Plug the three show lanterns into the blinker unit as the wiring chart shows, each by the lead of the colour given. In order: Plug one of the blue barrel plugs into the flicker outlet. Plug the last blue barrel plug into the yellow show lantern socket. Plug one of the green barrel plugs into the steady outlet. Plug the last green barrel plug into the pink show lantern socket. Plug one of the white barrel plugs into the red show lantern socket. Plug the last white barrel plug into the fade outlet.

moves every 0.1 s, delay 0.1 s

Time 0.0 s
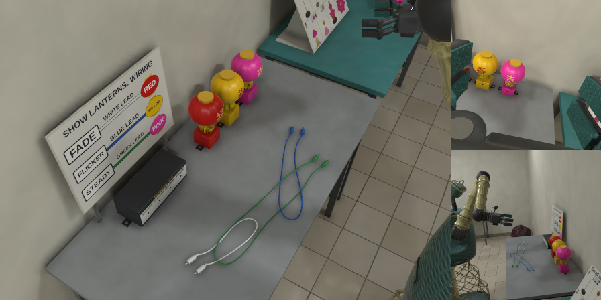C549 R608671528416527547549503587112e598596414

hold
B499500503
B496500511
B491500521
R499499498 B487500532
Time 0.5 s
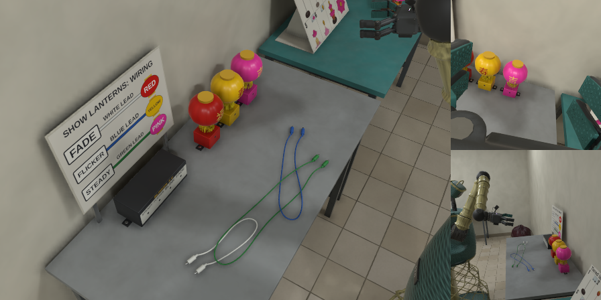C549 R604672526414527544547503588112e597596412

B483499543
B480499552
R499500499 B476499559
B473498566
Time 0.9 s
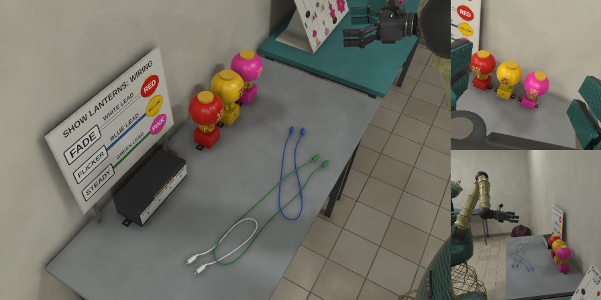C549 R583672510408527529531503595112e596596399

R501499499 B471498573
R499499498 B469498576
B468498578
B468498580
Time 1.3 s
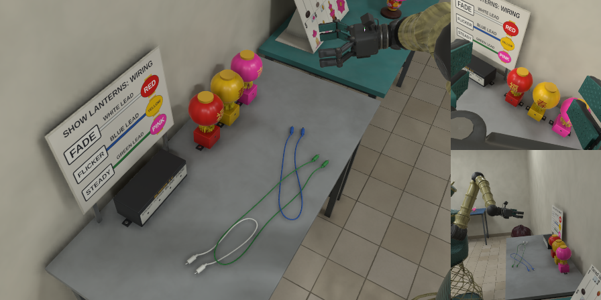C549 R562671487404527510511503599112e597597379

B468497580
B468497578
B470498573
B472498568
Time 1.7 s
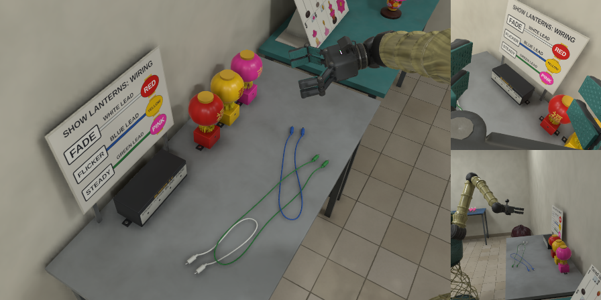C549 R544671457404527487488503599112e604597359

B474498563
R500500500 B477498556
B481499547
B485499537
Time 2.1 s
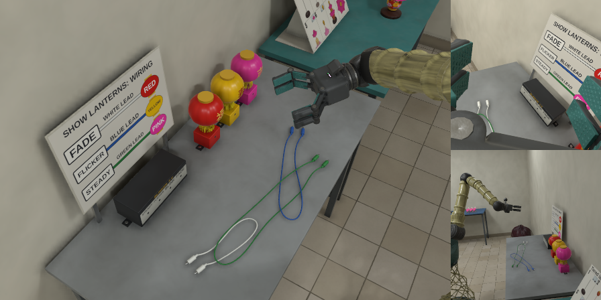C549 R536671432408527471471503596112e612596347

R500500502 B489499528
B493499517
R501500501 B497499507
hold
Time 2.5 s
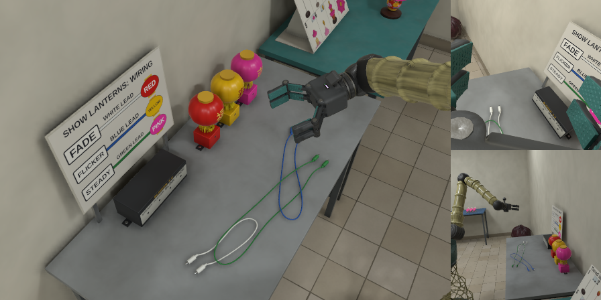C549 R535671425410526466466503594112e615596343

hold
hold
hold
hold
R500500501 B500500500
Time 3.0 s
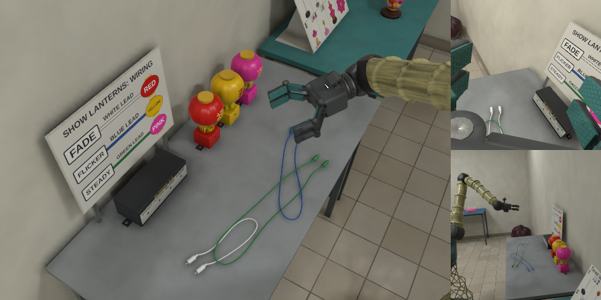C549 R535671425410527466466503594112e615596344

R501504504501501498500
R503509509502503495494
R504517517504505491500
R505523525505506487490
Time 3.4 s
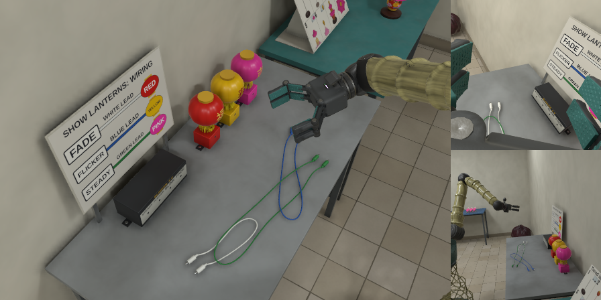C549 R536674428410532469468503595107e612598343

R506529530505508484500
R506531533505509484495
R507532534504510484500
R508533536504512484495
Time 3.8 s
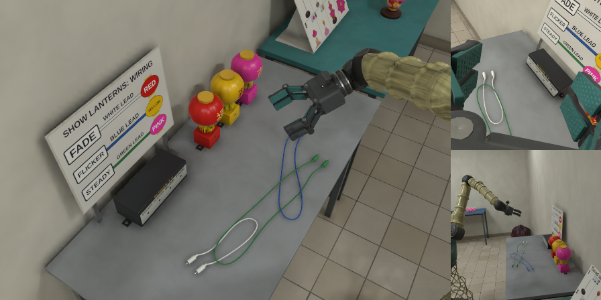C549 R539688443418555483482503598096e601604345

R508535537503513486500
R508535538502514488495
R510536539501516490500
R511536539501518493495
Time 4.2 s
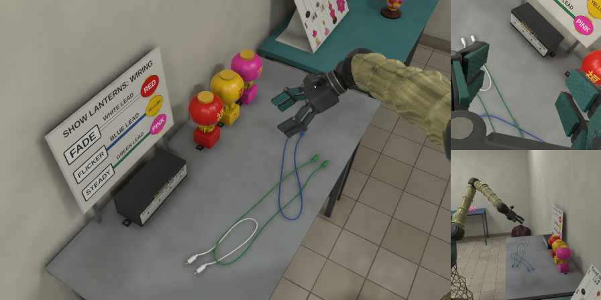C549 R542701457427568498499502600085e587612350

R511535538501519496500
R511533536501520498496
R511530534501520499500
R510528531501520500497
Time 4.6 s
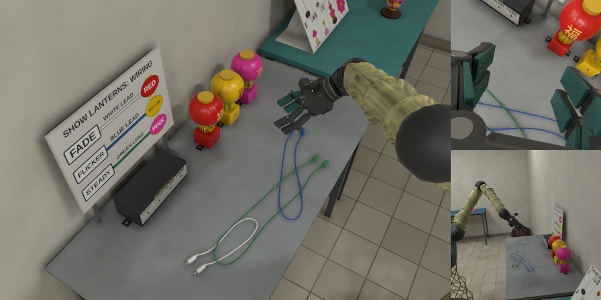C549 R547716473433572518527501596075e575620357

R510527529500520500500
R510526528500520500496
R509524527501520501500
R509523525502520501500
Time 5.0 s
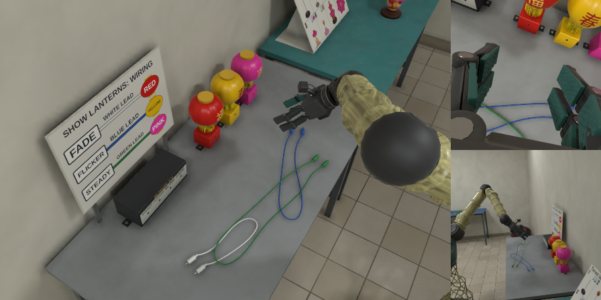C549 R551728486441572536553501585068e566630361

R509522523503519502497
R508521521504519503494
R509520520505519504500
R509519519505519504500
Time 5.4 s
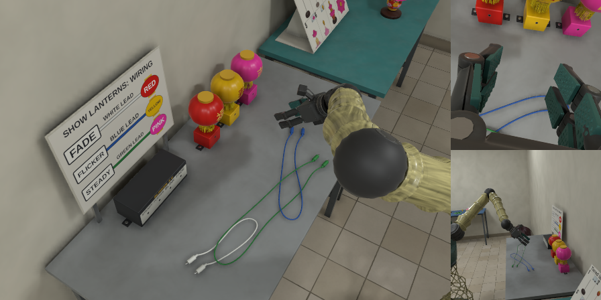C549 R555737496451569554574500567062e558642361

R508518518506519504497
R507518518507518504495
R507518516507518504500
R507518516507518504497
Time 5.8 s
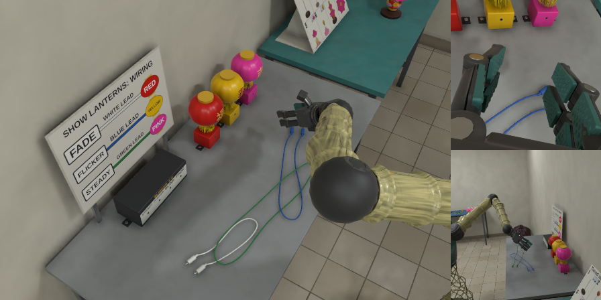C549 R559745504464561571589500545057e550659358

R506517516508518503500
R506517515509518502500
R505517514509518502500
R505518514508518501495
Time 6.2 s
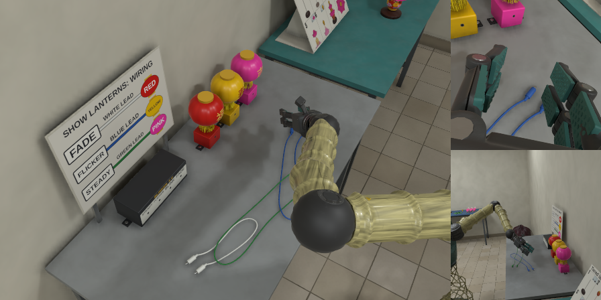C549 R562752511483551584598500520054e545679354

R505517515508518501500
R505517514509518500500
R504516514509517500500
R504515512508515499497
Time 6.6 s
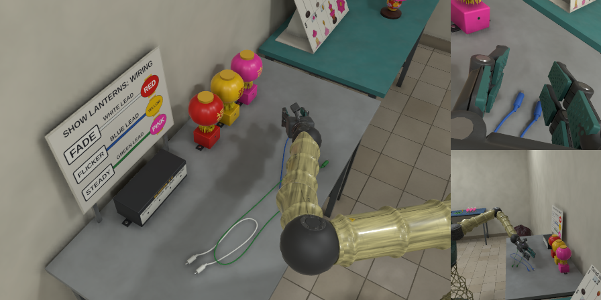C549 R564759518506540592600500494049e542696354

R503511509506511499500
R502507505504508500500
R502503502
hold
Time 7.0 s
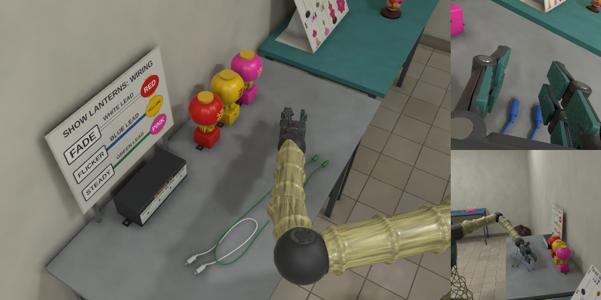C549 R565764521520533592598500479046e541704355

hold
hold
hold
R501508499500500500490
R501518499500499500484
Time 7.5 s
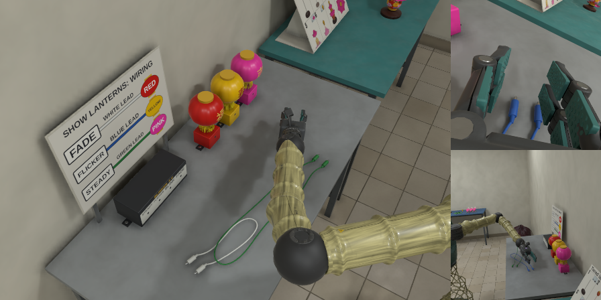C549 R565764521520533592598500479045e541705355

R501525499
R501526499500499500500
R501522499
R501516499
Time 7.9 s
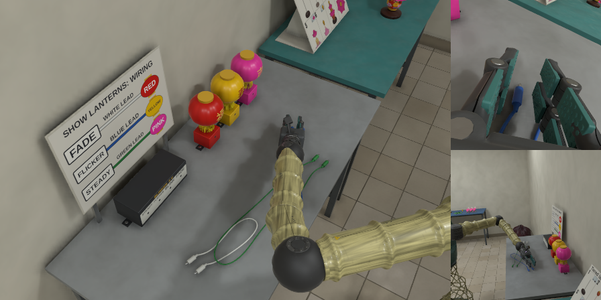C549 R565775521519532593598500480030e542716355

R501510499
R501506500
hold
hold
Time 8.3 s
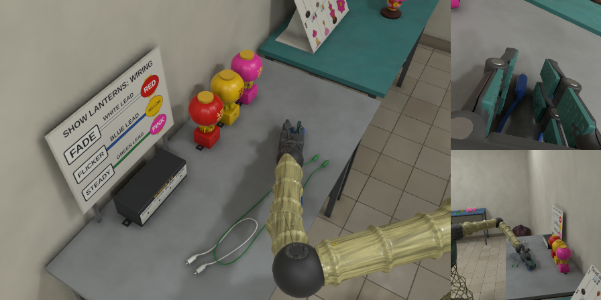C549 R566778521519532593598500480030e542719355

R500501500499500500490
R500499500499500500490
R500498500499500500490
hold
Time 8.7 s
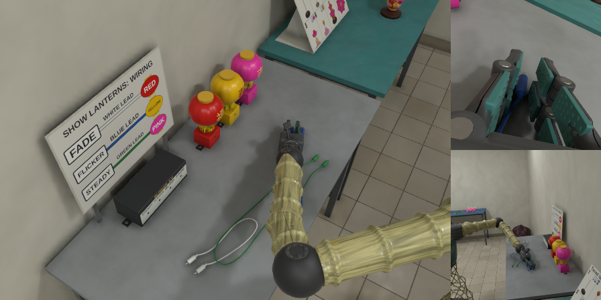C549 R565778521519532593598500480017e542718355

R500498499500500500503
R500499499
R500499500500500500493
hold
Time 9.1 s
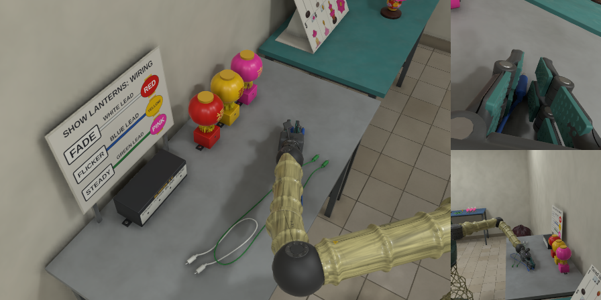C549 R565777521519533593598500480015e542717355

hold
hold
R501500499500500500494
R501500499500500500494
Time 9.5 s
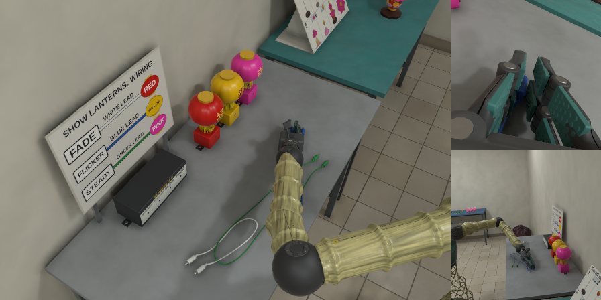C549 R565777521519533593598500480012e542717355

R500499500500500500494
R500499500
hold
hold
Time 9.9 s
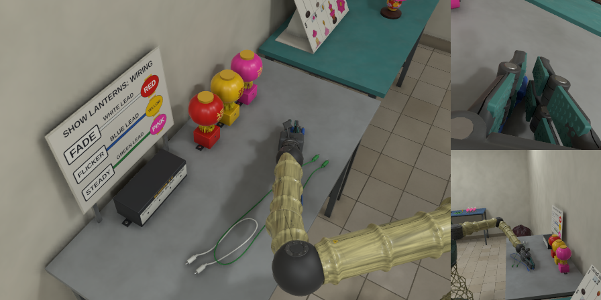C549 R565777521519533593598500480011e542717355

hold
hold
R501499499
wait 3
R500495500
R500490500
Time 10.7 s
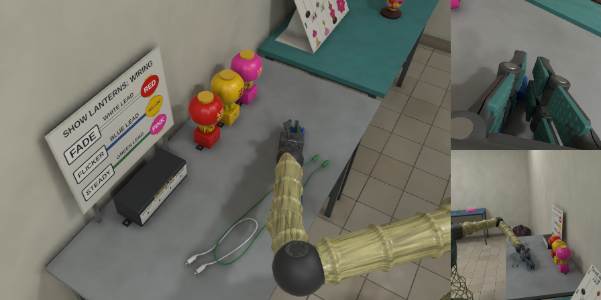C549 R565777521519533593598500480011e542716355

R499480498
R497473496499499500500
R492472491495496501500
R486476485491494502500
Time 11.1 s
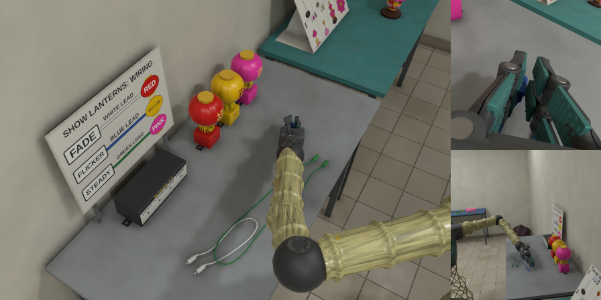C549 R564767519516536592598500483011e542703354

R479481478488492502500
R475486473486490501500
R472489472485489501500
R472491473485489500500
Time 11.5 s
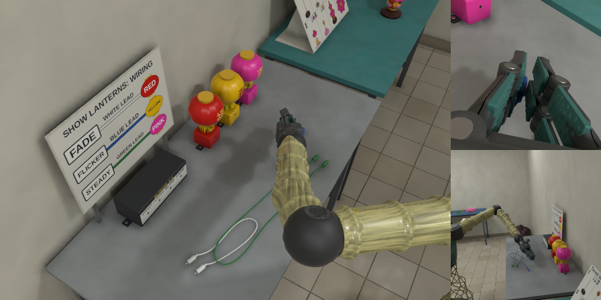C549 R553761509503553585600500496011e547669356

R471492471485488499500
R469492469486488499500
R466493465488487499500
R464494463490486499500
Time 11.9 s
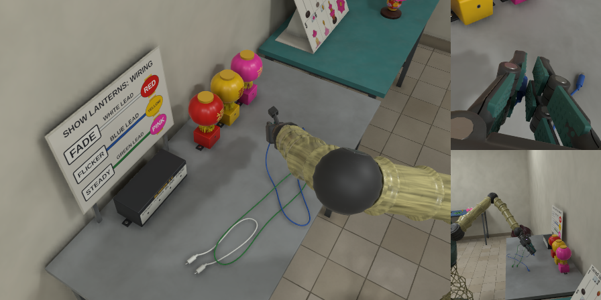C549 R541758498492567573599500512011e559639365

R462495460492486499500
R461496459495486499500
R462498458498485499500
R462500457499485500500
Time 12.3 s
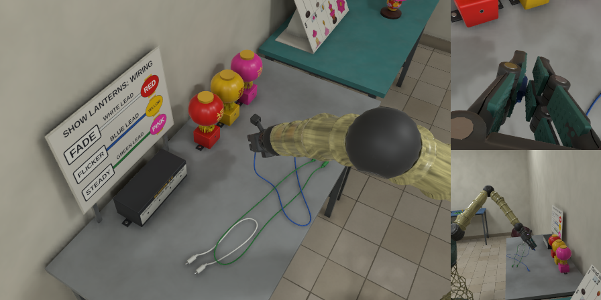C549 R525756481478574564595500532011e567628363

R462502457500485501500
R463503458501485501500
R464506457503486502500
R465506456506486504500
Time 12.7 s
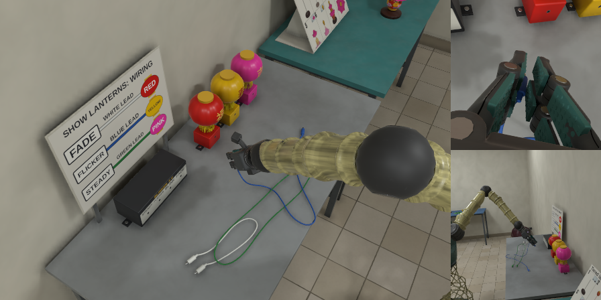C549 R508757463465573558585500552011e567633349

R466508457508486507500e496561425
R468508458510486509500e500570426
R471509461510487510500e504572433
R473510462511488512500e508570441
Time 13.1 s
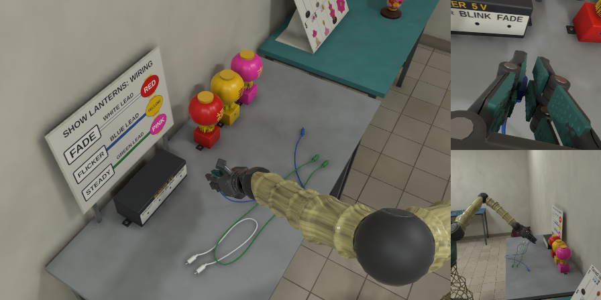C549 R493761445446562558573500568011e567659320

R474511464511488513500e509567452
R475511466511489513500e511571458
R476511471509490512500
R477511478507491511500
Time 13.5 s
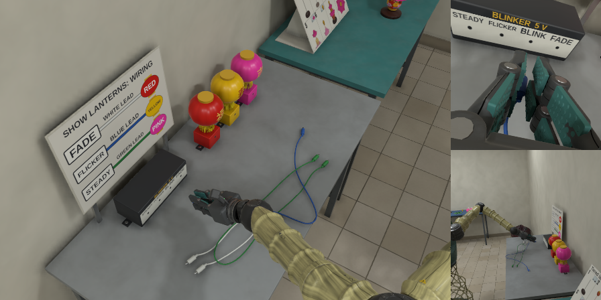C549 R482765430428543555561500580011e571687302

R479510489505494508500
R482508500503497505500
R487504505
R492501505
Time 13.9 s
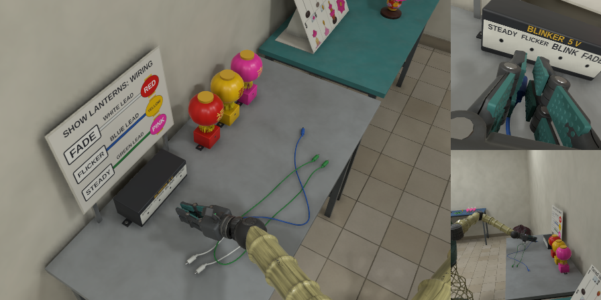C549 R473769427421532552555500584011e570702301

R497499503
hold
R500499500
R500499500
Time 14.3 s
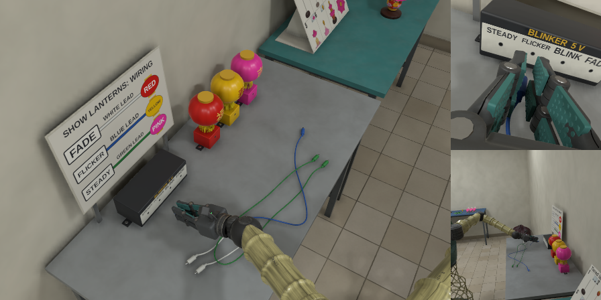C549 R471769428421532552554500584011e570702301

hold
R493500509
R482501520
R479502522
R484501516
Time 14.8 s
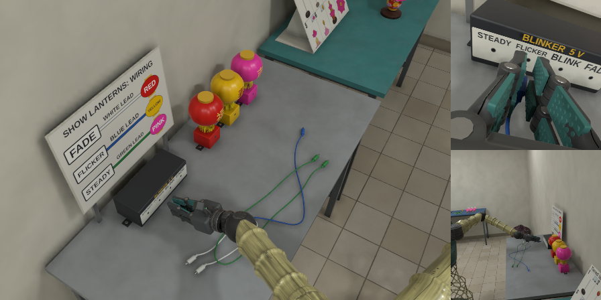C549 R465770436421532552555500584011e564703308

R491498508500499501500
R494498505e494498508
R494499504
R494500504
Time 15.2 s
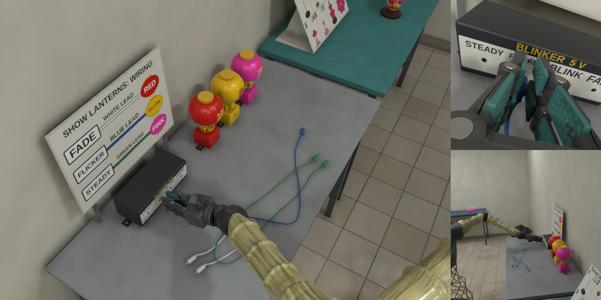C549 R462770438420531551554500584011e561703312

R495500502
R496499502
R497499502
hold
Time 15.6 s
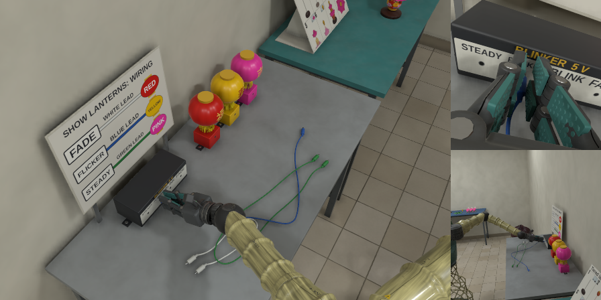C549 R460770439420532551554500584011e560702313

R498499501
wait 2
R496498502
R494498504
R492498505
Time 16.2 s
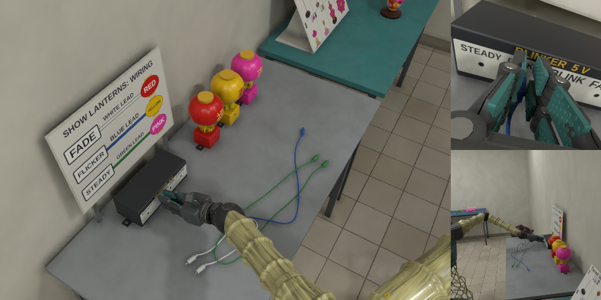C549 R460770439420533551554500584011e560702314

R491498506
R491499506
hold
hold
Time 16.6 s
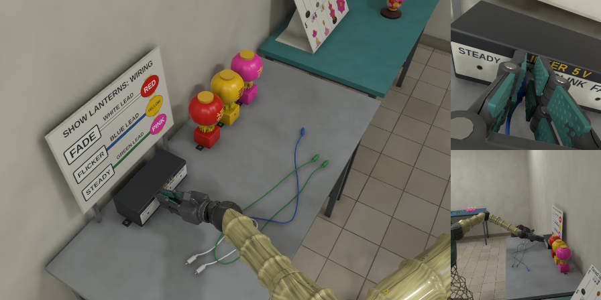C549 R459770440421533551554500584011e559701315

R498499501
R501499499
R502499498
hold
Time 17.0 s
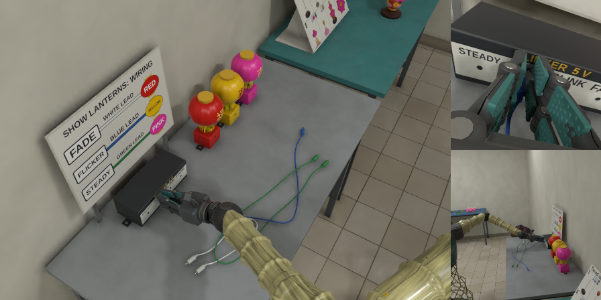C549 R459770439420531551554500584011e560703314

hold
R501499500500500500519
R500499501
hold
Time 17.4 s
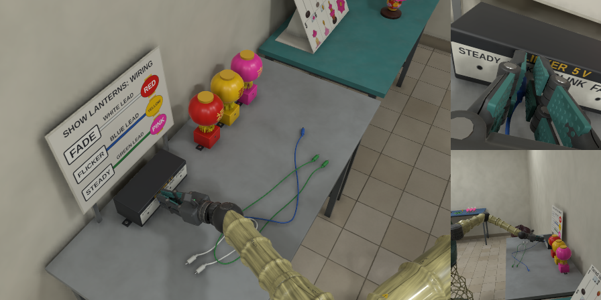C549 R459770440420531551554500584031e560704314

hold
hold
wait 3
R503497498
R507494496
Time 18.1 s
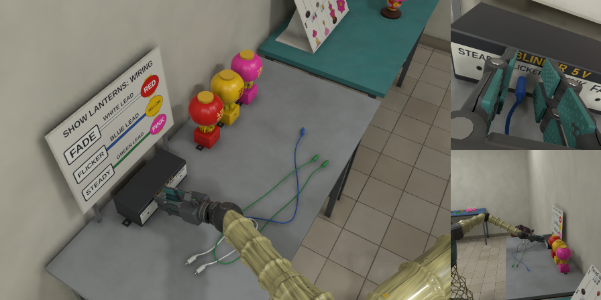C549 R459770440420531551554500584031e560703314

R513488492
R519484491499501499500
R524481496498503496500
R527480506496505494500
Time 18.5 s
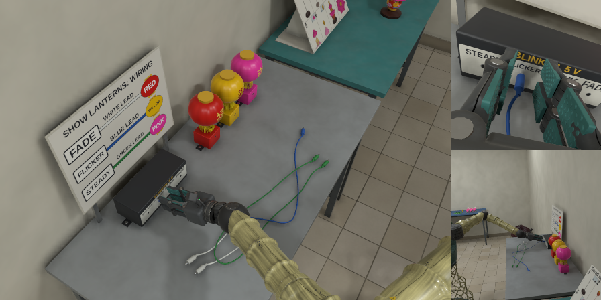C549 R465765436421533552555500584031e564694310

R529483517494508491500e499430521
R530487526492510488500e496419537
R531488531490511487500
R533490532489512488500
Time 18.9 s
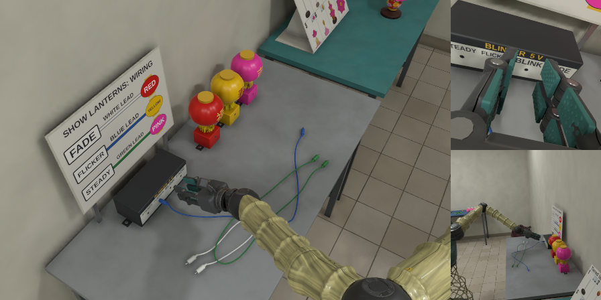C549 R480758446435550557566500575031e563664322

R535490533489513488500
R536490535489513489500
R538491537489513491500
R541493537491514492503
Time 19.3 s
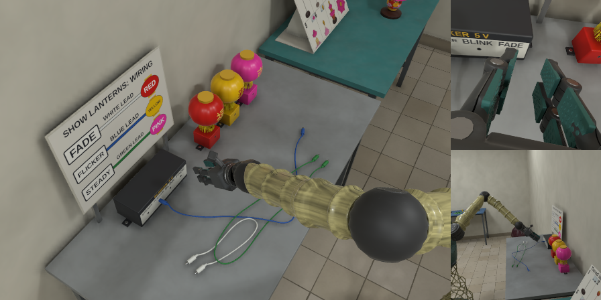C549 R493754458452566558578501563031e566635349

R543494537493514494500
R543495536496514497500
R544497536498514499500
R544498536499515499500
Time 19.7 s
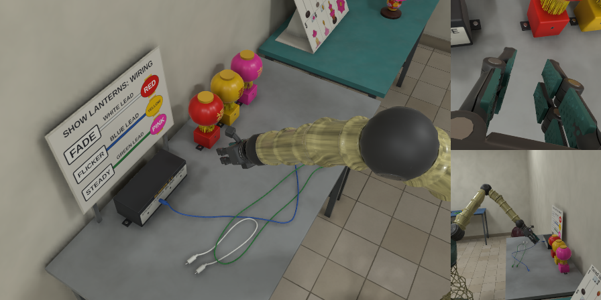C549 R515752475470574561590500544034e570624365

R544500536500515500500
R545502536501514500500
R545503535503514500500
R545504534505515500500
